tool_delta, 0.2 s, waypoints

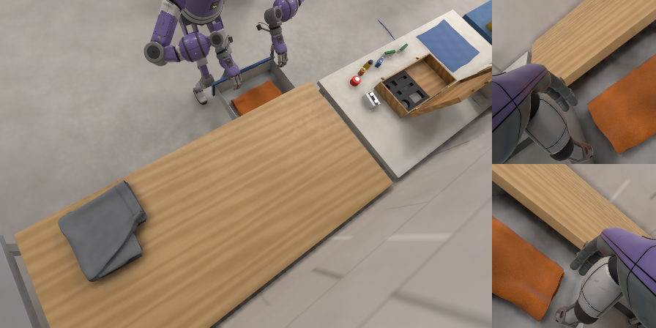R 58 1018 795, 10 99 -13, 63 -17 -76, 58, tips 15 10 124, 21 83 125, 4 83 125, -12 84 122. L 291 1014 951, 8 99 -15, -47 17 86, 58, tips 15 -10 124, 21 -83 126, 4 -83 125, -12 -84 121. Base. Camera 1868, 11 94 31, 99 -12 0

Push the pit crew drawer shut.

R500496497499500500500t500499500i500499500m500499500r500501500 L500503498501500500500t500500500i500500500r500500500 B457500500
